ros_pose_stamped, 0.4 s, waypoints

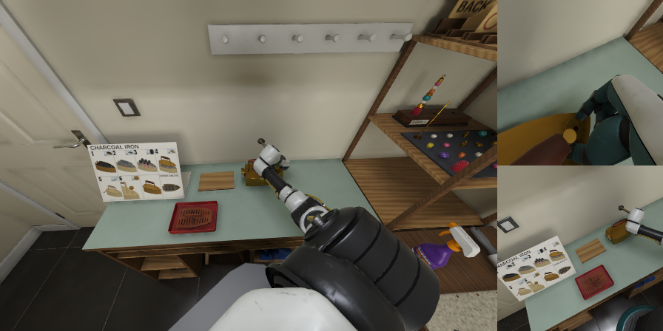R 428 -595 92, 21 -5 -98, -20 -98 1, 15, tips 15 26 124, 15 67 126, 6 45 63, -10 43 57, -22 42 51. Base. Camera 53 -59 761, 53 -46 -72, -66 -75 0
pose: {position: {x: 0.4276, y: -0.5951, z: 0.0919}, orientation: {x: 0.989, y: -0.101, z: 0.105, w: 0.013}}
gripper: {position: 0.0154}
thumb: {thumb_x: 0.0147, thumb_y: 0.0256, thumb_z: 0.1241}
index: {index_x: 0.0152, index_y: 0.0672, index_z: 0.1259}
middle: {middle_x: 0.0064, middle_y: 0.0448, middle_z: 0.0630}
ring: {ring_x: -0.0102, ring_y: 0.0426, ring_z: 0.0569}
little: {little_x: -0.0219, little_y: 0.0418, little_z: 0.0510}
base: {forward: 0.0000, left: 0.0000, turn_left: 0.000}

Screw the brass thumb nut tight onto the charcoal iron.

pose: {position: {x: 0.4266, y: -0.5968, z: 0.0918}, orientation: {x: 0.954, y: 0.291, z: 0.075, w: -0.024}}
gripper: {position: 0.0189}
thumb: {thumb_x: 0.0147, thumb_y: 0.0236, thumb_z: 0.1242}
index: {index_x: 0.0151, index_y: 0.0713, index_z: 0.1250}
middle: {middle_x: 0.0064, middle_y: 0.0428, middle_z: 0.0700}
ring: {ring_x: -0.0102, ring_y: 0.0395, ring_z: 0.0610}
little: {little_x: -0.0219, little_y: 0.0408, little_z: 0.0540}
